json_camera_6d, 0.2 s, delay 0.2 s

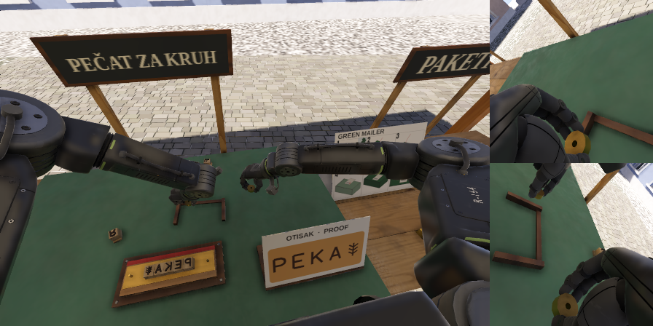R 21 85 606, 0 69 73, -87 -36 34, 19, tips 12 23 104, 20 54 105, 5 55 105, -9 36 47, -18 35 42. L -187 127 593, 0 69 72, 90 31 -30, 19, tips 11 -23 104, 20 -54 105, 5 -55 105, -9 -36 47, -18 -35 42. Base. Camera 611, 0 -68 -73
{"right": {"position": [0.021, 0.085, 0.606], "rotation": [-0.490, 0.634, -0.597, -0.871, -0.357, 0.336], "gripper": 0.019, "thumb": [0.012, 0.023, 0.104], "index": [0.020, 0.054, 0.105], "middle": [0.005, 0.055, 0.105], "ring": [-0.009, 0.036, 0.047], "little": [-0.018, 0.035, 0.042]}, "left": {"position": [-0.187, 0.127, 0.593], "rotation": [0.433, -0.652, 0.622, 0.902, 0.314, -0.298], "gripper": 0.019, "thumb": [0.011, -0.023, 0.104], "index": [0.020, -0.054, 0.105], "middle": [0.005, -0.055, 0.105], "ring": [-0.009, -0.036, 0.047], "little": [-0.018, -0.035, 0.042]}, "base": [0.000, 0.000, 0.000]}

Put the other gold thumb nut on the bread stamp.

{"right": {"position": [0.020, 0.086, 0.605], "rotation": [-0.491, 0.636, -0.596, -0.871, -0.357, 0.337], "gripper": 0.005, "thumb": [0.014, 0.041, 0.098], "index": [0.019, 0.046, 0.102], "middle": [0.005, 0.046, 0.102], "ring": [-0.009, 0.036, 0.046], "little": [-0.018, 0.035, 0.043]}, "left": {"position": [-0.188, 0.127, 0.592], "rotation": [0.433, -0.655, 0.619, 0.902, 0.313, -0.299], "gripper": 0.004, "thumb": [0.013, -0.039, 0.099], "index": [0.018, -0.045, 0.102], "middle": [0.005, -0.048, 0.102], "ring": [-0.009, -0.036, 0.047], "little": [-0.018, -0.034, 0.043]}, "base": [-0.078, 0.073, -0.003]}
